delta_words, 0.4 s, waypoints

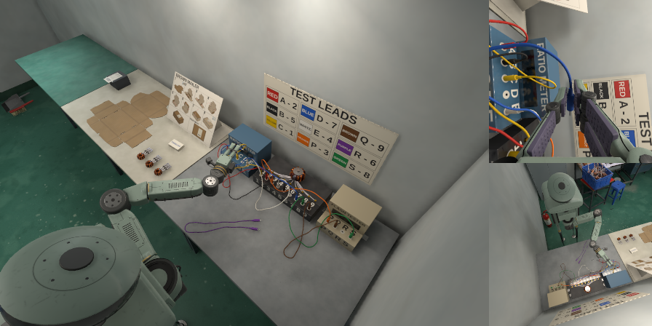R -88 917 852, 38 9 92, 15 -99 3, 10. Base. Camera 1122, -3 77 64, 100 4 0

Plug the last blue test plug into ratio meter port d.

R right 16 down 15 away 27 tipaway 24 cw 10 tipleft 34 close 10 B500500500
